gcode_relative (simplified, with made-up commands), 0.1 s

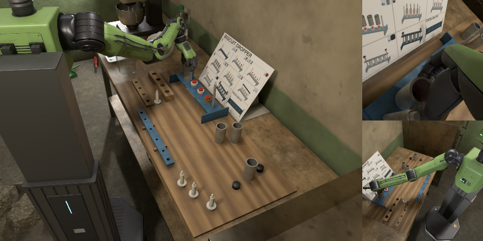R 495 -543 151, 14 9 -99, -75 -64 -17, 45, tips 15 18 124, 24 79 125, 6 79 125, -10 41 64. Base. Camera -852 -383 969, 74 -7 -66, -9 -100 0

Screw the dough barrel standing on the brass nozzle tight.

G91 G1 X0.2 Y-0.4 Z-0.3 A0.2 B1.5 C11.5 S53.1
M100 (thumb) 0.3 -1.7 0.0
